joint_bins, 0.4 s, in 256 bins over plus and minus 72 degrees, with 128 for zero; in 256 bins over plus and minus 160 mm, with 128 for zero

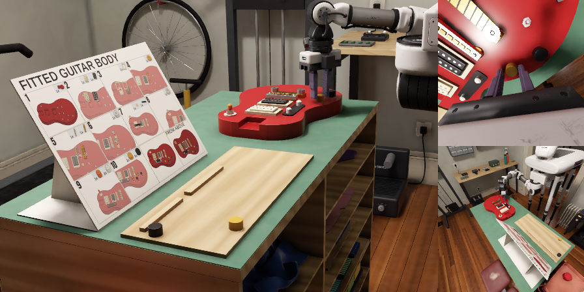R joints 98 101 -72 126 -70 98 65, 544 -195 946, 0 0 -100, -56 -83 0, 31. Torso joints 550. Base. Camera 70 1304 1335, 45 -83 -32, -89 -46 -5

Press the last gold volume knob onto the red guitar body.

120 136 136 137 140 125 148 80 128 128 128 128
